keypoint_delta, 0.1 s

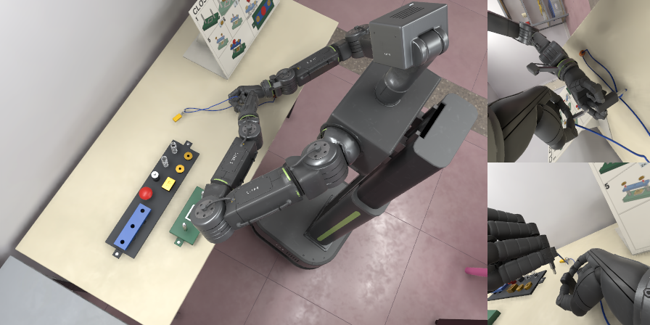R 67 1238 652, -52 29 -80, -84 -1 54, 7, tips 16 25 91, 15 51 92, 6 38 52, -9 37 47, -18 35 43. L 71 1175 664, -63 41 66, -73 0 -69, 0, tips 15 -33 91, 16 -43 92, 6 -37 57, -8 -35 50, -18 -34 46. Base. Camera 1292, 7 94 35, 100 -8 0

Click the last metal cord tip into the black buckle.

R500500500494500504506500496t500509497i501492496m500500501r500499500l501499501 L500500500t500496498i500503498m500500499r500500500l501500499 B500500500
